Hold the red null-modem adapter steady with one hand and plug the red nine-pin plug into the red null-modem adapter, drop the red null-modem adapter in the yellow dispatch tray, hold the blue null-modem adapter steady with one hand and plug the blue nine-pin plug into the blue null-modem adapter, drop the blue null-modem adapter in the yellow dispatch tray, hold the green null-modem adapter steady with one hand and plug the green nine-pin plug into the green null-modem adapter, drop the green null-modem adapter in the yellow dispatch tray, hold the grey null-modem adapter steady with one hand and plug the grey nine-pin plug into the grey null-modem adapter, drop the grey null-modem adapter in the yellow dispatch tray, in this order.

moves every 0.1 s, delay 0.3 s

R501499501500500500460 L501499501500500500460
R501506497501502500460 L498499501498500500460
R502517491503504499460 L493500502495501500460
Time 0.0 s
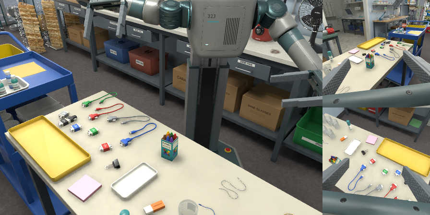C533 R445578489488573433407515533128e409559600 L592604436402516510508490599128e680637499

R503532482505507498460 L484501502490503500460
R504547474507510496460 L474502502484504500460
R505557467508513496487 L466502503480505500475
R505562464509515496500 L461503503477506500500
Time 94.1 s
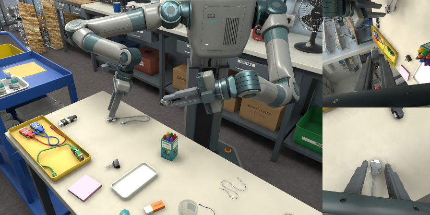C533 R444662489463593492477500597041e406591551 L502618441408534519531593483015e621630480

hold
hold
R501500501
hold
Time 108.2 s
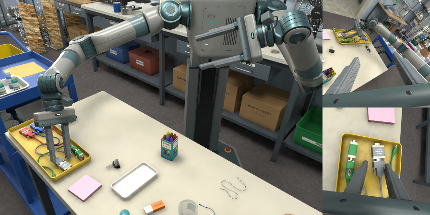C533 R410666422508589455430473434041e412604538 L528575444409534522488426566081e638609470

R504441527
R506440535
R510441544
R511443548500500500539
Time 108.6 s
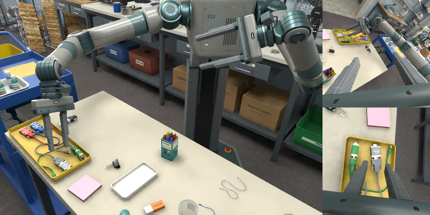C533 R410653426508589455429473434041e410599541 L528575444409534522488426566081e638609470

R511450545
R510460537
R508474525
hold
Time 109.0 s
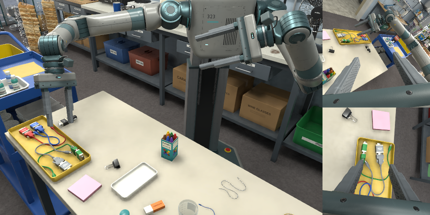C533 R412635438507589455429472435076e405585552 L528575444409534522488426566081e638609470

hold
hold
hold
hold
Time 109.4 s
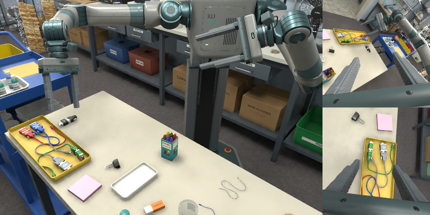C533 R414627445507589455429473435080e404574561 L528575444409534522488426566081e638609470

hold
hold
hold
hold
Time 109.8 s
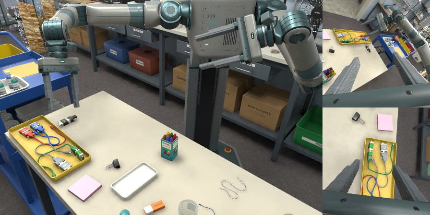C533 R414627446508589455429473434080e404573561 L528575444409534522488426566081e638608470

hold
hold
hold
hold
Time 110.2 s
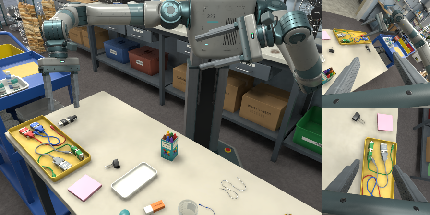C533 R414627446508589455429473434080e404573561 L528575444409534522488426566081e638608470

done
